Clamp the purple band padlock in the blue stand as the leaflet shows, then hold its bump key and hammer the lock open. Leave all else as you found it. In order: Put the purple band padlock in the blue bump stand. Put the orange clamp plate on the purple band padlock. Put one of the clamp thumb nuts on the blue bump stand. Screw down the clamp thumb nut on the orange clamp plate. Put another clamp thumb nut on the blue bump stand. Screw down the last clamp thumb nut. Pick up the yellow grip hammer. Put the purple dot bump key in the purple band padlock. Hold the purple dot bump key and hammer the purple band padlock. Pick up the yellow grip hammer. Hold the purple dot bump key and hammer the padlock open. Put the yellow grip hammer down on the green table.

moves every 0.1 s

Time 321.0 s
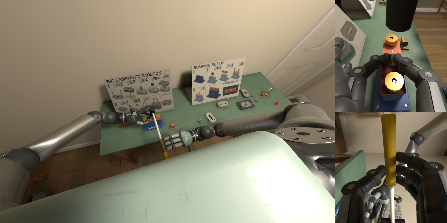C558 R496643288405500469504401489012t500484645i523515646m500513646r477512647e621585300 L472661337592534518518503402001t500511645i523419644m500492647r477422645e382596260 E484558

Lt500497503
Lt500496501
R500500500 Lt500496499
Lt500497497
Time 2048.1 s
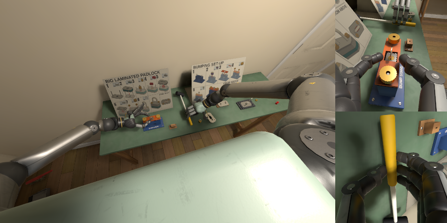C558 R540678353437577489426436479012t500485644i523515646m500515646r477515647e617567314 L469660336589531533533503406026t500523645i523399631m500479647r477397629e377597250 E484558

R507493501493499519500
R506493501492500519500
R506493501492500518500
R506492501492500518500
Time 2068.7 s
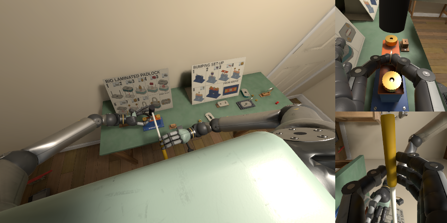C558 R495644290407498462505400493012t500485644i523515646m500515646r477514646e619589300 L472661337593530521521503402000t500507644i523421645m500494645r477422645e381596259 E484558

R500499499
hold
R499499500
hold
hold
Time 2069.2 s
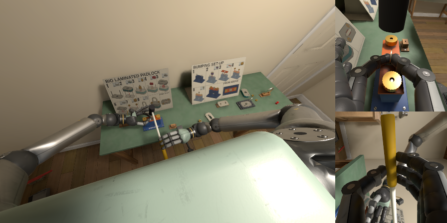C558 R495644291407498462505400493012t500485644i523515646m500515646r477514646e619589300 L472661337593530521521503402000t500507644i523421645m500494645r477422645e381596259 E484558

L499499500500504500500
R499499499 L499499500500508500500
L499499501500506501500
hold
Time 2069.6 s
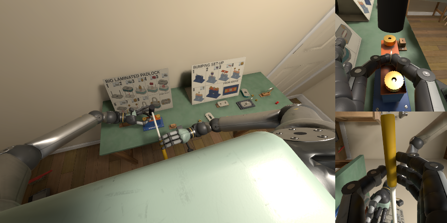C558 R495644291407498462505400493012t500485644i523515646m500515646r477514646e619589300 L472661337594531514514503401000t500507644i523421645m500494645r477422645e382594263 E484558

hold
L500499500500504500500
Ri500486495r500491497 L500499501500507500500
L499499501500506500500
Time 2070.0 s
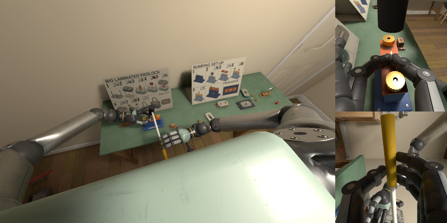C558 R495644291407498462505400493012t500485644i523515646m500515646r477514646e619589300 L472661338595531509508503400000t500507644i523421645m500494645r477422645e384593267 E484558

hold
hold
hold
L500499498501491500500e491505482
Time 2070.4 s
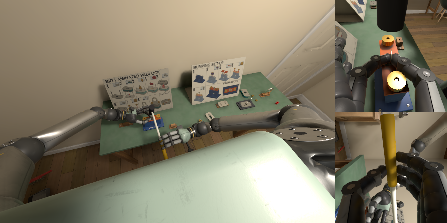C558 R495644291407498462505400493012t500485644i523515646m500515646r477514646e619589300 L472661338595531507506503400000t500507644i523421645m500494645r477422645e385593269 E484558

L500499496501484500500
L499499496500488500500
L499499498500495499500
hold
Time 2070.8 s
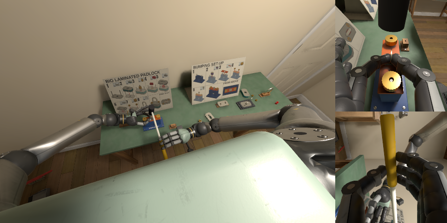C558 R495644291407498462505400493012t500485644i523515646m500515646r477514646e619589300 L472661338593531522522503402000t500507644i523421645m500494645r477422645e381596259 E484558

hold
hold
hold
L500499497500493500500
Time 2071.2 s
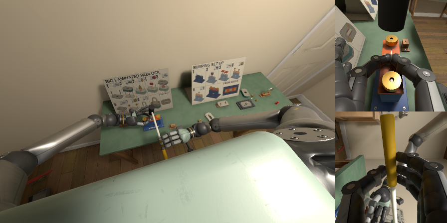C558 R495644291407498462505400493012t500485644i523515646m500515646r477514646e619589300 L472661337592530523523503403000t500507644i523421645m500494645r477422645e380596259 E484558

L500499496500487500500
L499499497500491500500
L500499498500497500500
hold
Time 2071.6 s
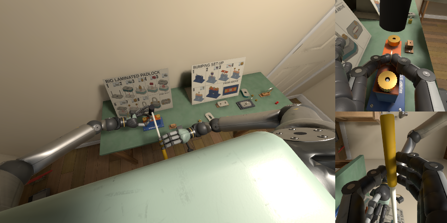C558 R495644291407498462505400493012t500485644i523515646m500515646r477514646e619589300 L472661337589531533534503406000t500507644i523421645m500494645r477422645e379598252 E484558

hold
R510499501
R520499503
R528499506
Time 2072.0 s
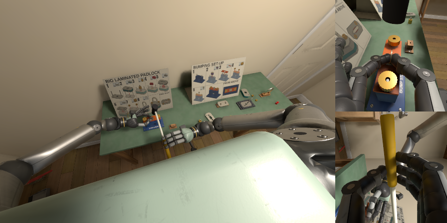C558 R501644292407498462505400493012t500485644i523515646m500515646r477515646e621587299 L472661337589531533534503406000t500507644i523421645m500494645r477422645e379598252 E484558

R533499508
R538501512
R541504515501499499500
R541506519500499497500
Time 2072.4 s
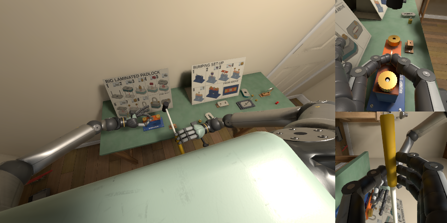C558 R518645298408500462503400493012t500485644i523515646m500515646r477515646e627579296 L472661337589531533534503406000t500507644i523421645m500494645r477422645e379598252 E484558

R541508522499499497500
R542509523500499497500
R541509523500499497500
R540510523499499496500
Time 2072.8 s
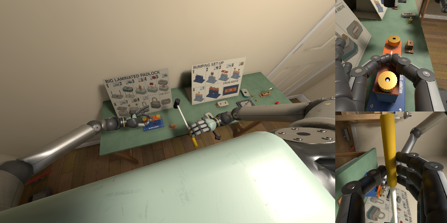C558 R536649309408504461498400495012t500485644i523515646m500515646r477514646e629574296 L472661337589531533534503406000t500507644i523421645m500494645r477422645e378598252 E484558

R539509523499499496500
R537509526499499497500
R532510531499500497500
R517510538497501497500
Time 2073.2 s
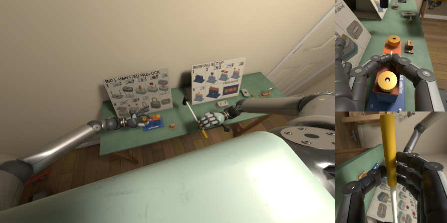C558 R552654322408508461493400498012t500485644i523515646m500515646r477514646e626574300 L472661337589531533534503406000t500507644i523421645m500494645r477422645e378598252 E484558

R502510543496502498500
R493510546495503498500
R491510546495503498500
R490510545495503498500e466521522
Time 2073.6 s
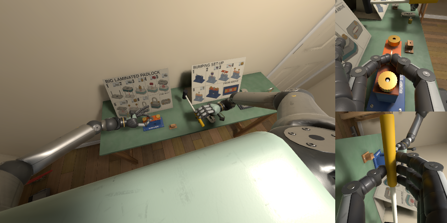C558 R550659343407507464490401507012t500485644i523515646m500515646r477514646e614581311 L472661337589531533533503406000t500507644i523421645m500494645r477422645e378598252 E484558

R490511543496503496500
R490515531500502491500
R490518516505500485500
R491517505508499482500 L499499498
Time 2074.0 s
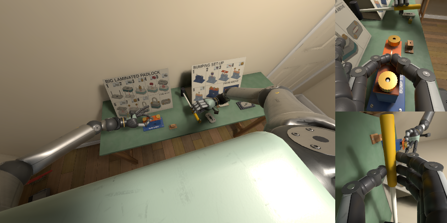C558 R547666354409523466474404505012t500485644i523515646m500515646r477515646e604584317 L472661337589531533533503406000t500507644i523421645m500494645r477422645e379598251 E484558

R492514499510499482500
R493511496512498483500
R493509496512498483500
R493508496511499483500
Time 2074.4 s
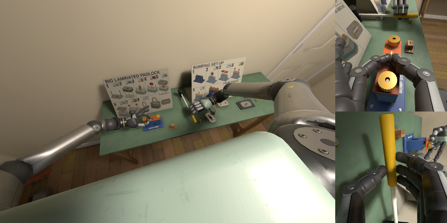C558 R544672354419550469450414490012t500485644i523515646m500515646r477515647e609576318 L472661337589531533534503406000t500507644i523421645m500494645r477422645e378598251 E484558

R493508496511500483500
R492506497510500482500
R492505497509500482500
R492505497509500481500
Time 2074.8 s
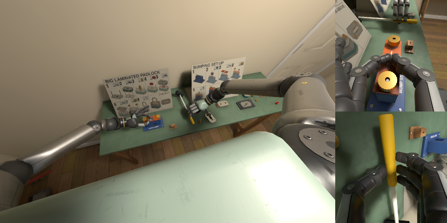C558 R541676353436573478430432479012t500485644i523514646m500515646r477515647e614569317 L472661337589531533533503406000t500507644i523421645m500494645r477422645e378598251 E484558

R492505496509500481500
R491503497508501481500
R492502497506501481500
R492502497505501481500
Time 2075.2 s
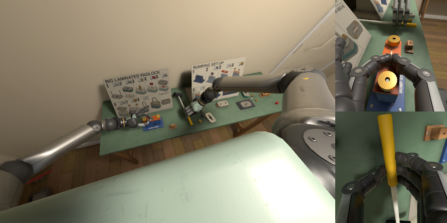C558 R539679352459590487413457474012t500485644i523514646m500515646r477515647e612566319 L472661337589531533533503406000t500507644i523421645m500494645r477422645e378598252 E484558

R492502497505501481500e478495519
R493502497505501482500 Lt500479488i500501500m500529482
R494501498504501483500t500520490r500489495
R495501497502501485500
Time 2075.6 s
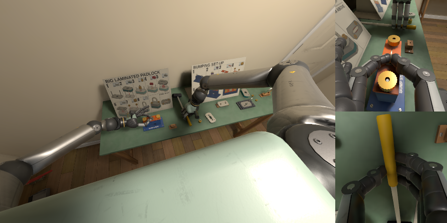C558 R537680352484598493405483474012t500485644i523514646m500515646r477516647e603565326 L472661337589531533533503406000t500507644i523422645m500494645r477422645e379598251 E484558

R495500497502501487500
R496499498502500489500
R497499498501500490500
R498500498501501492500
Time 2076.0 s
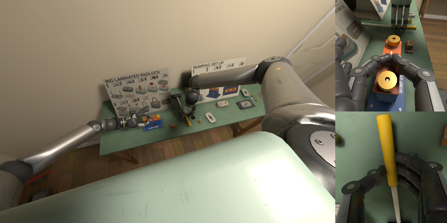C558 R535680351500600495403499474012t500485644i523514646m500515646r477516646e593565332 L472661337589531533533503406000t500507644i523422645m500494645r477422645e379598251 E484558

R498500499501500494500
R499499499
R499499499500500499500
hold
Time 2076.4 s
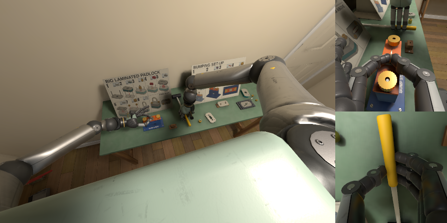C558 R535680351504600496404503474012t500485644i523514646m500515646r477516646e589565333 L472661337589531533534503406000t500507644i523422645m500494646r477422645e379598251 E484558

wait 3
R501499498
R501499497
hold
hold
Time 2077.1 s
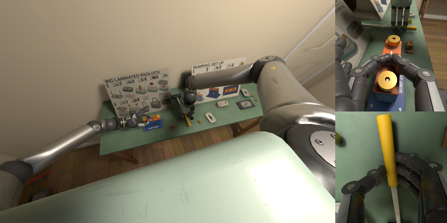C558 R535680351504600496404503474012t500485644i523514646m500515646r477516646e589565333 L472661337589531533533503406000t500507644i523422645m500494646r477422645e379598251 E484558

hold
R500501500501502501500
R500503500502504502500
R500503500502504502500
R500503500501504502500
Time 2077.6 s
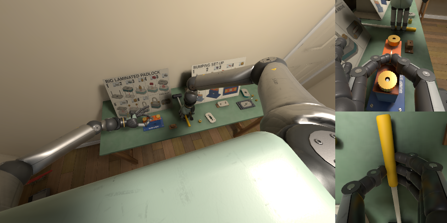C558 R535681351502600497402501478012t500485644i523514646m500515646r477516646e591566333 L472661337589531533533503406000t500507644i523422645m500494646r477422645e379598251 E484558

R500501500
hold
hold
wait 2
R500499499501500500500t500515493i500491496m500492497r500491497
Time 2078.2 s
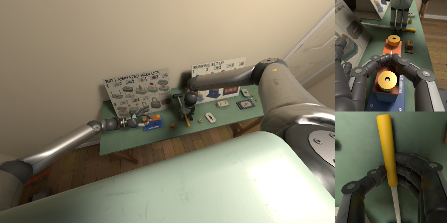C558 R535682351501600498402501480012t500485644i523514646m500515646r477516646e591567332 L472661337589531533533503406000t500507644i523422645m500494646r477422645e379598251 E484558

Rt500505498i500497499m500497499r500497499
Rt500499500i500501500m500501500r500501500
hold
Ri500501500m500501500r500501500
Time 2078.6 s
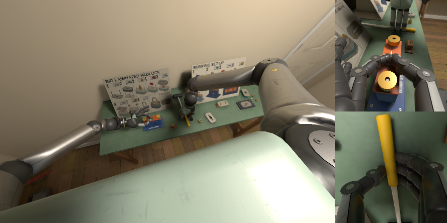C558 R535682351501600499402501480015t500483645i523515646m500516646r477517647e592567332 L472661337589531533533503406000t500507644i523422645m500494646r477422645e379598251 E484558

Rt500499500
Rt500497500i500503500m500503500r500503500
Rt500492500i500507500m500507500r500507500
Rt500488500i500510500m500510500r500509500
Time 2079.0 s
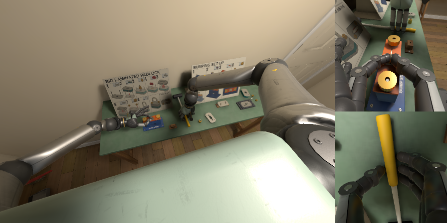C558 R535682351501600498402501480024t500479645i523520646m500521646r477522647e592567332 L472661337589531533533503406000t500507644i523422645m500494646r477422645e379598251 E484558

Rt500489500i500510500m500510500r500509499
Ri500507500m500506500
Ri500504500r500503500
hold
hold
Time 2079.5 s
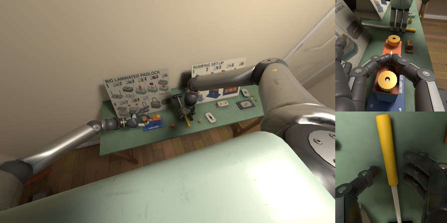C558 R535682351501600498402501480041t500470645i523528646m500529646r477529647e592567332 L472661337589531533533503406000t500507644i523422645m500494646r477422645e379598251 E484558

R500498499
R500489499
R500477499
R500467497
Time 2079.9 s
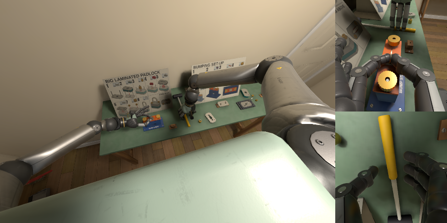C558 R535676351501600499402501480041t500469645i523529646m500529646r477529647e593564332 L472661337589531533533503406000t500507644i523422645m500494646r477422645e379598251 E484558

R501460494e510478499
R501459492e509477499
R501461491
R501465492
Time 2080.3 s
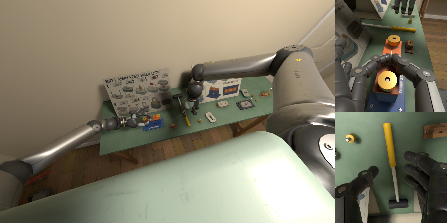C558 R536658349501600499402501480041t500469645i523529646m500529646r477529647e598555331 L472661337589531533533503406000t500507644i523422645m500494646r477422645e379598251 E484558

R502471493
R501478494
R500483496
R500491497
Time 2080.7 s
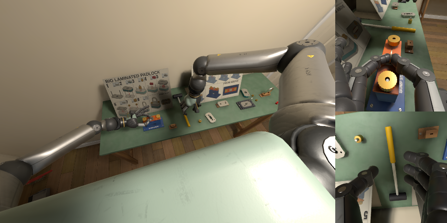C558 R536650347501600499402501480041t500469645i523529646m500529646r477529647e601551330 L472661337589531533533503406000t500507644i523422645m500494646r477422645e379598251 E484558

hold
R500499499
R500499499
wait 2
Rt500504501i500499501m500499501r500499501
Rt500518503i500495503m500493503r500495504
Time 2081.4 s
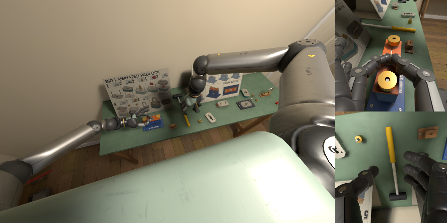C558 R536649347501600498402501480039t500471645i523528647m500528647r477529647e601551330 L472661337589531533533503406000t500507644i523422645m500494646r477422645e379598251 E484558

Rt500540500i500488508m500487508r500489507
Rt500557490i500483508m500483508r500484507
Rt500555482i500484505m500485505r500485504
Rt500538483
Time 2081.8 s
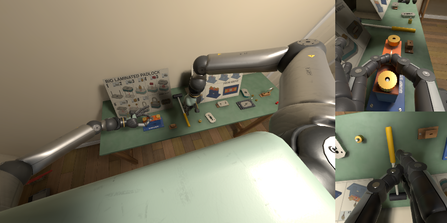C558 R536649347501600498402501480000t500516645i523514656m500527658r477515655e601551330 L472661337589531533534503406000t500507644i523422645m500494646r477422645e379598251 E484558

Ri500493499m500487499r500495500
Rt500520485m500485499r500495500 Lt500480488m500529482
Rt500518486m500482499r500496500 Lt500481488m500529481
R495496499t500515487m500481499r500497500e493494505 Lt500482488m500528481
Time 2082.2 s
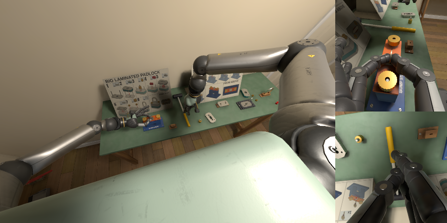C558 R536649347501600498402501480000t500520644i523509655m500532658r477510655e601551330 L472661337589531533533503406000t500507644i523422645m500494646r477422645e379598251 E484558

R486491500500499500500t500516486m500482499e485488508 Lt500481489m500529481
R477485501t500517485m500483499e480484512
R470481501501499500500e473481513
R463480500501499500500t500519483m500485499e467480514
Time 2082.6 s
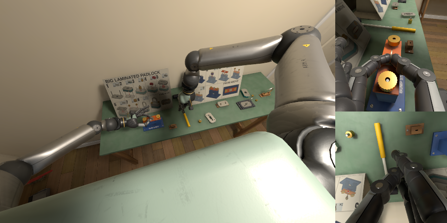C558 R525643348501600499402501479000t500518644i523509655m500530658r477509655e593544334 L472661337589530533533503406000t500507643i523422645m500494645r477422645e379598251 E484558

R455480498501498501500t500518483e458477514
R452486495t500519482m500486499e454480513
R452492492t500515484e452489511
R455498490t500514485m500487499
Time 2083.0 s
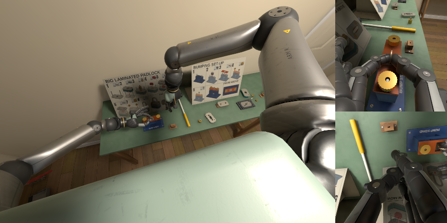C558 R505638346500600500403500477000t500516643i523509655m500529658r477509655e574536339 L472661337589530533533503406000t500507643i523422645m500494645r477422645e379598251 E484558

R461501490t500515484m500492500
R467502490t500515484m500492500
R472502492m500490499
R477502493t500515485m500493500
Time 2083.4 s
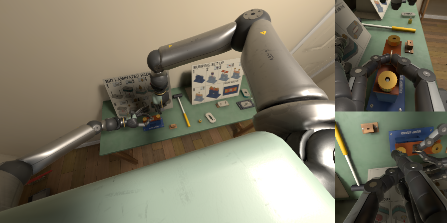C558 R491639342500600500403500477000t500518639i523509655m500530658r477509655e559538341 L472661337589530533534503406000t500507643i523422645m500494645r477422645e379598251 E484558

R483501494t500515486m500495500
R489500496t500514487m500496500
Rt500513488m500495500
Rt500512489m500495500
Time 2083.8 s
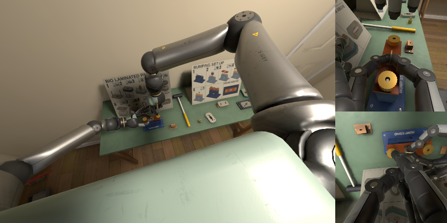C558 R487640341500600500403500477000t500520638i523509655m500534658r477509655e554539341 L472661337589530533533503406000t500507643i523422645m500494645r477422645e379598251 E484558

R501499499m500484499
Rt500512490
hold
R500500498t500513489
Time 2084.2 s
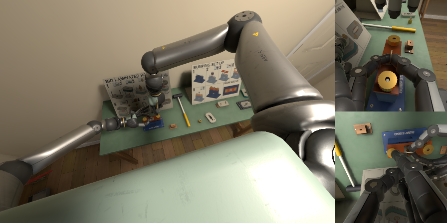C558 R487640341500600500403500477000t500518639i523509655m500533658r477509655e554539341 L472661337589530533534503406000t500507643i523422645m500494645r477422645e379598251 E484558

R497506498t500513489m500492500
R494512498m500485498
R494515498t500513490m500485498
R495515498m500485498e490506500
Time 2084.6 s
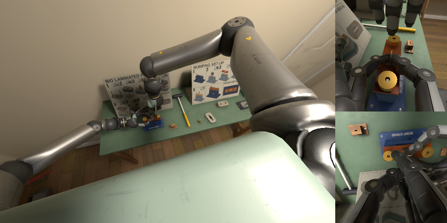C558 R484645341500600500403500477000t500519640i523509655m500533658r477509655e552542341 L472661337589530533533503406000t500507643i523422645m500494645r477422645e379598251 E484558

R497513498t500512492m500485497e493507500
R500510498m500492498e496506500
R501505498m500486497e498504500
Rt500510492m500486497
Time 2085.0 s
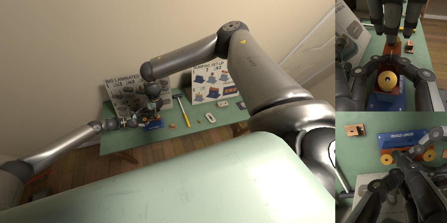C558 R484650341500600500403500477000t500523637i523509655m500532656r477509655e549544341 L472662337589530533533503406000t500507643i523422645m500494645r477422645e379598251 E484558

Rm500482497
Rm500483497
Rt500510490m500487499
Rt500508492m500488500
hold
R501499500t500506494
Rt500507494m500485499
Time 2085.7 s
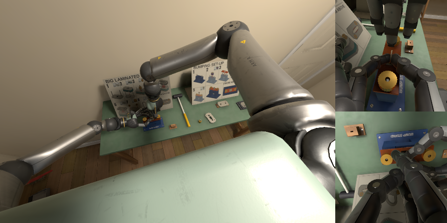C558 R484649341500600500403500477000t500524636i523509655m500532657r477509655e550544341 L472661337589530533534503406000t500507644i523422645m500494645r477422645e379598251 E484558

R501499499t500508493
Rt500507494m500484498
Rm500486498
Rt500508494m500484497
Rt500509493m500487499
Rm500488499
Rt500506494
Rt500507494
Rt500508493
Rt500506495
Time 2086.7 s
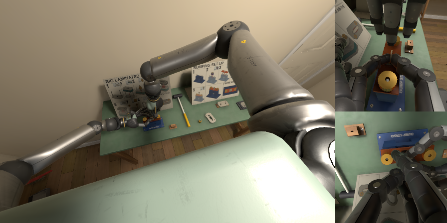C558 R484649341500600500403500477000t500524636i523509655m500532656r477509655e550544341 L472661337589530533533503406000t500507644i523422645m500494645r477422645e379598251 E484558

Rt500508493 L499499500500504500500
Rt500506495 L499499501500513500500
L499499502500514500500
Rt500508494 L499499501500508500500
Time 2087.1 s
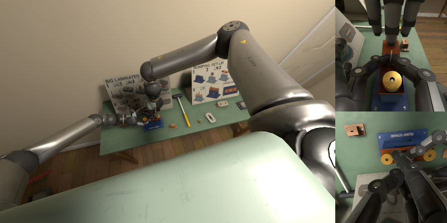C558 R484649341500600500403500477000t500524637i523509655m500532656r477509655e550544341 L472661337593530519519503402000t500507644i523422645m500494645r477422645e381596259 E484558

Rt500506495
Rt500507494
Rt500508493
R500500499t500506494
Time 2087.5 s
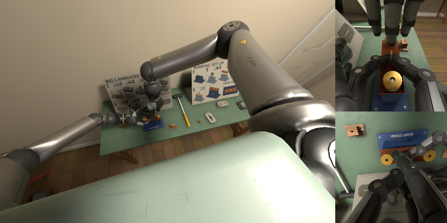C558 R484649341500600500403500477000t500525637i523509655m500532656r477509655e550544341 L472661337594530519519503402000t500507644i523422645m500494645r477422645e382596260 E484558

R500501499m500486500
R500503499
R500503499m500485499
R500503498m500486499
